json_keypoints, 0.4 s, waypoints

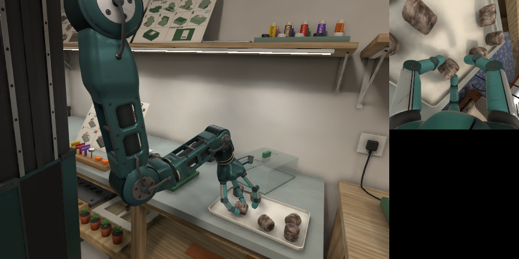R 402 245 35, 47 -23 -85, 0 -96 26, 47, tips 0 -32 153, 28 16 153, -27 16 152. Base. Camera 289 -395 421, -9 97 -24, 99 12 7
{"arm": {"points": [345.5, 272.8, 136.9, 401.8, 276.8, 25.9, 401.6, 212.6, 43.5], "thumb": [0.0, -31.7, 152.5], "index": [27.6, 15.9, 152.8], "middle": [-27.1, 15.6, 152.4]}, "base": [0.0, 0.0, 0.000]}

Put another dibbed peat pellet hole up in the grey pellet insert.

{"arm": {"points": [295.1, 297.9, 96.3, 394.2, 281.2, 22.9, 383.6, 222.8, 51.5], "thumb": [0.0, -30.9, 152.5], "index": [27.4, 16.2, 152.8], "middle": [-27.2, 15.6, 152.3]}}
